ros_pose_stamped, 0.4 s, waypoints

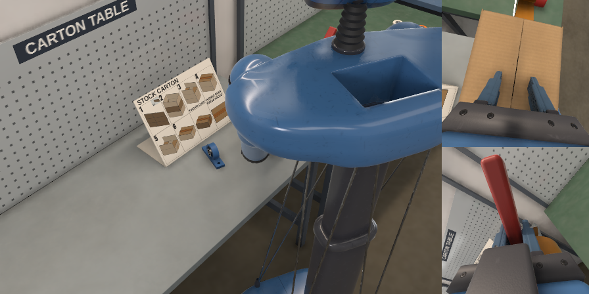R 740 -384 272, 88 48 0, 32 -59 -74, 27. L 577 -110 211, 28 -50 -82, -88 -48 0, 50. Base. Camera -793 607 1348, 69 -23 -68, -34 -94 -2
right_pose: {position: {x: 0.7398, y: -0.3841, z: 0.2723}, orientation: {x: -0.698, y: 0.116, z: -0.557, w: 0.436}}
right_gripper: {position: 0.0273}
left_pose: {position: {x: 0.5766, y: -0.1097, z: 0.2109}, orientation: {x: 0.822, y: -0.486, z: 0.257, w: 0.150}}
left_gripper: {position: 0.0503}
base: {forward: 0.0000, left: 0.0000, turn_left: 0.000}

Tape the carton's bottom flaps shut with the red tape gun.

right_pose: {position: {x: 0.7396, y: -0.3784, z: 0.3045}, orientation: {x: -0.697, y: 0.120, z: -0.550, w: 0.444}}
right_gripper: {position: 0.0000}
left_pose: {position: {x: 0.5763, y: -0.1094, z: 0.1993}, orientation: {x: 0.823, y: -0.487, z: 0.250, w: 0.149}}
left_gripper: {position: 0.0511}
base: {forward: -0.0001, left: 0.0002, turn_left: 0.000}
